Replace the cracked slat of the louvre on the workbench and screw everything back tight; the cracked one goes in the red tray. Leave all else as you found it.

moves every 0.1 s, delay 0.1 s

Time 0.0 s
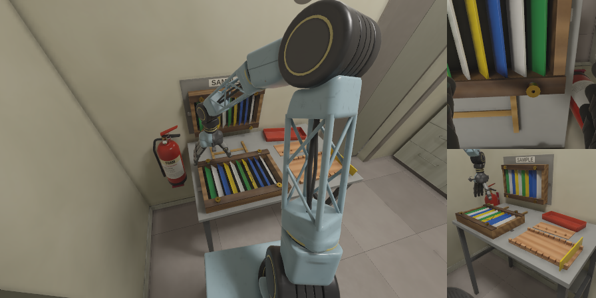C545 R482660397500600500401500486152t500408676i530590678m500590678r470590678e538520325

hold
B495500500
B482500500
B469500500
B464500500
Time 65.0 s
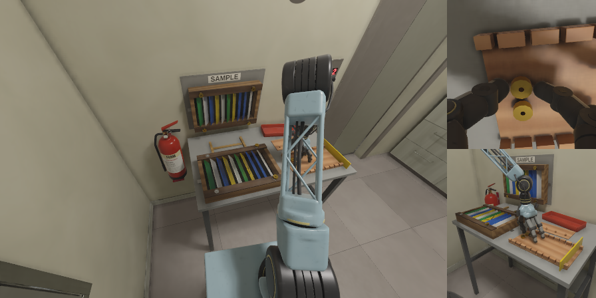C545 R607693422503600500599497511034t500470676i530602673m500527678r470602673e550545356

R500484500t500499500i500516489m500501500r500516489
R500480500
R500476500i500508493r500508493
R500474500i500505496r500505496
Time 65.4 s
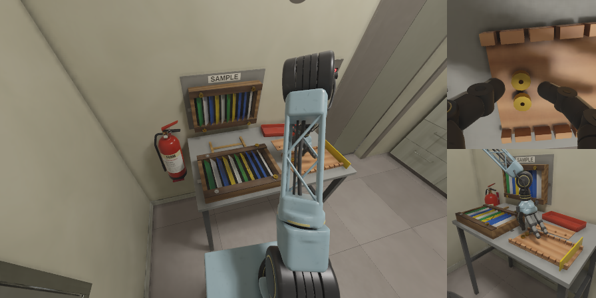C545 R607686422503600500599497511039t500468676i530619662m500530678r470619662e549542353

R500472500i500505496r500505496
R498473500500501500500
R493475502500506500500
R486479504500514501500
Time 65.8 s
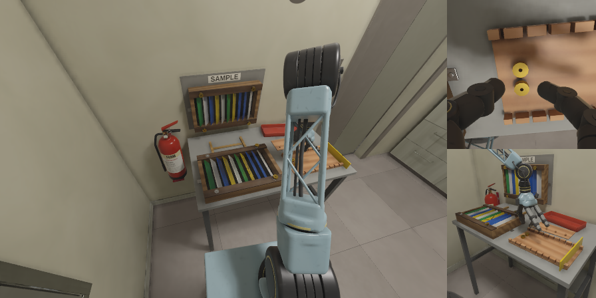C545 R607675422503600500599497510039t500468676i530623658m500530678r470623658e546537348

R477485508500524501500i500502498r500502498
R469490509500532501500
R462495511500538500500
R459498512499541500500
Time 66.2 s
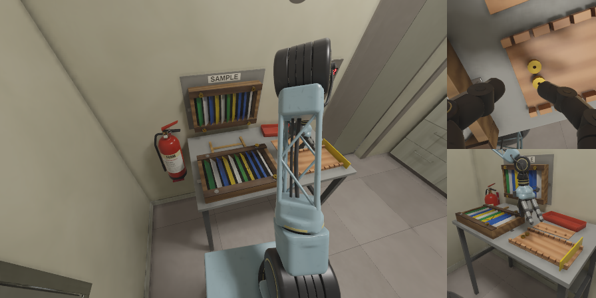C545 R597669425502600500597498474039t500468676i530623659m500530678r470623659e536537348

R458500513500543501500
R458501513500543501500
R458500513501543501500
R457500513500543501500
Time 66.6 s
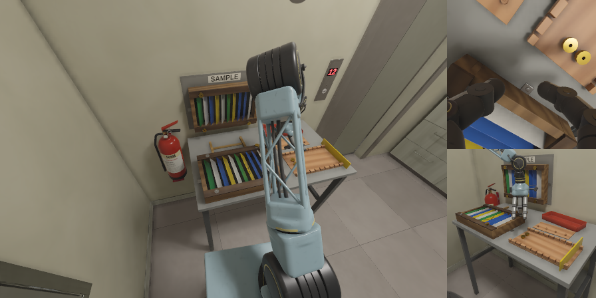C545 R578669431501600499560499420039t500468676i530623659m500530678r470623659e521541350

R458500513500542500500
R459501513500542500500
R459502512501542500500
R463503511501538501500e464517501
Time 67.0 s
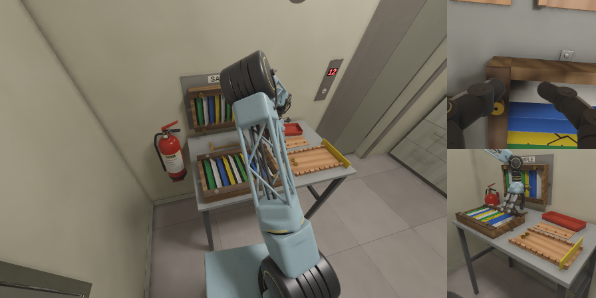C545 R564669436500600499512499401039t500468676i530623659m500530678r470623659e506546351

R468504509501532500500e469516501
R477505507500524500500
R486505504500516500500
R494504502500508501500
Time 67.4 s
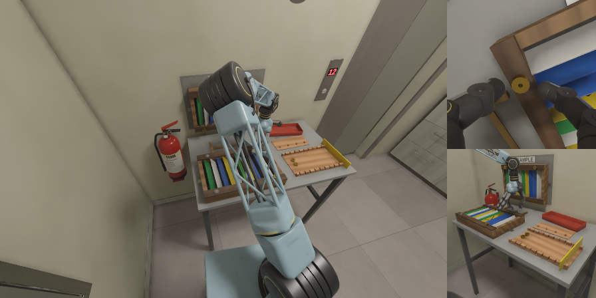C545 R552671439500600500471500404039t500468676i530623659m500530678r470623659e496551351

hold
hold
hold
R500503500500502500500
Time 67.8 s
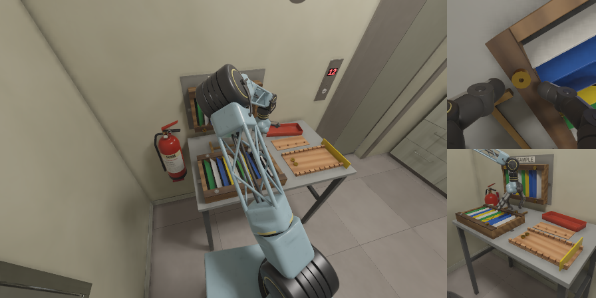C545 R551672440500600500467500406039t500468676i530623659m500530678r470623659e496552351

R500507500500505500500
R500512499500505500500
R500514499500503499500
R501512499
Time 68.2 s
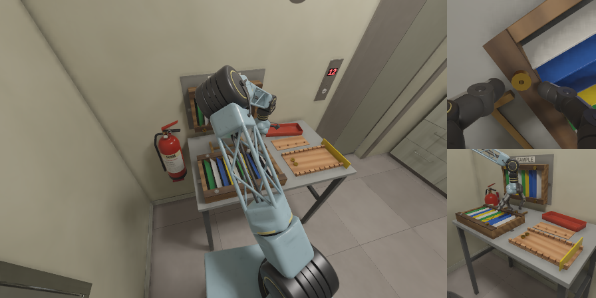C545 R551675440500600500462500408039t500468676i530623659m500530678r470623659e495554353

R500508500500501500500
hold
hold
hold
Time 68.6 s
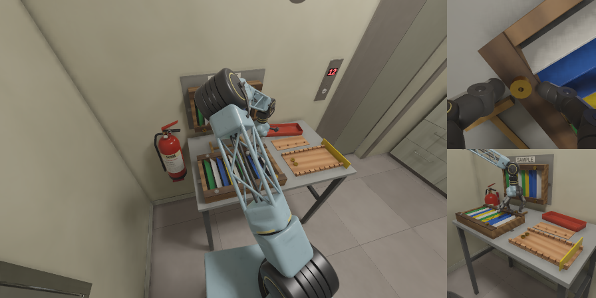C545 R551678439500600500461500408039t500468676i530623659m500530678r470623659e495555353

Rt500501500i500502498m500498500r500502498
R500501500t500505500m500495500
Rm500495500
Rm500495500
Rt500504500m500495500
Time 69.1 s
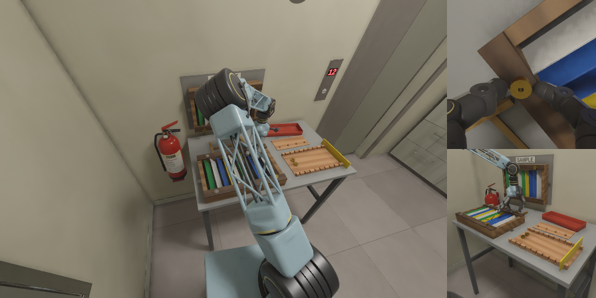C545 R551678439500600500461500408030t500472676i530622660m500525678r470622660e495555353

Rt500504500m500495500
Rt500504500m500495500
R500500500500496500500t500501500m500499500
R500500500500480500500t500510497i500501499m500483494r500501499
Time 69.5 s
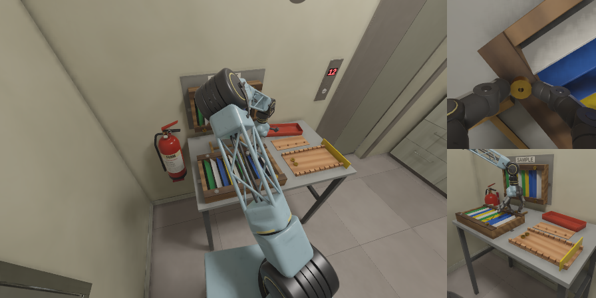C545 R551678440500600500462500407024t500474676i530622660m500522679r470622660e495555353

R500500500500463500500t500521491i500498502m500467484r500498502
R500500500500452500500t500530486i500494505m500456474r500494505
R500499500500450500500i500492506r500492506
R500499500501450500500t500529486i500491507m500457475r500491506
